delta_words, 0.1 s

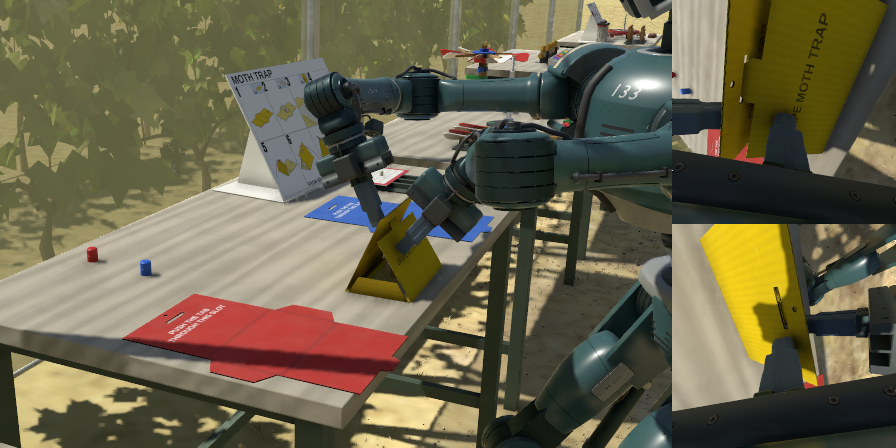R 73 390 1266, 39 91 -16, 84 -42 -35, 0. L 119 428 1249, -57 79 24, 73 62 -29, 0. Base. Camera 503, 1 30 95, 100 -2 0

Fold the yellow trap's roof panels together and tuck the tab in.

R left 4 down 12 away 1 tipaway 0 L left 2 down 5 away 1 tipaway 0 B500500500
